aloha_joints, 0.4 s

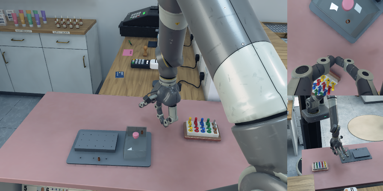R joints -16 43 -22 104 13 44 -50, 604 -7 110, 1 0 -100, 94 33 1, 0, tips 0 -12 176, 30 123 158, 0 9 179, -30 124 157. Torso joints 828. Base. Camera -74 253 697, 81 -21 -55, -24 -97 1
[-0.283, 0.744, -0.378, 1.814, 0.223, 0.765, -0.875, 0.00, 0.000, -0.012, 0.176, 0.030, 0.123, 0.158, 0.000, 0.009, 0.179, -0.030, 0.124, 0.157, 0.828, 0.000, 0.000, 0.000]

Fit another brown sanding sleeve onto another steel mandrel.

[-0.304, 0.727, -0.384, 1.819, 0.210, 0.777, -0.863, 0.00, 0.000, -0.014, 0.176, 0.030, 0.122, 0.159, 0.000, 0.011, 0.178, -0.030, 0.121, 0.160, 0.828, 0.000, 0.000, 0.000]
